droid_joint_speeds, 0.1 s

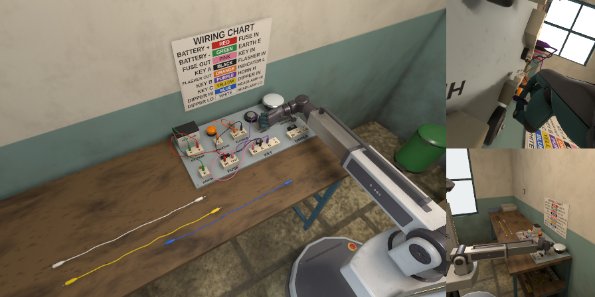R joints 2 88 225 72 -81 -165, 821 176 55, 71 59 -38, -64 77 0, 0, tips 17 37 105, 19 55 103, 7 32 70, -8 29 64, -17 31 57. Torso joints 463. Base. Camera 90 646 841, 61 -23 -76, -38 -92 -3

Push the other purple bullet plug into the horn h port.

[0.00, -0.02, 0.007, 0.00, 0.01, -0.02, 1.00, 0.000, 0.000, 0.000, 0.000, 0.000, 0.000, 0.000, 0.000, 0.000, 0.000, 0.000, 0.000, 0.000, 0.000, 0.000, 0.000, 0.000, 0.000, 0.00]
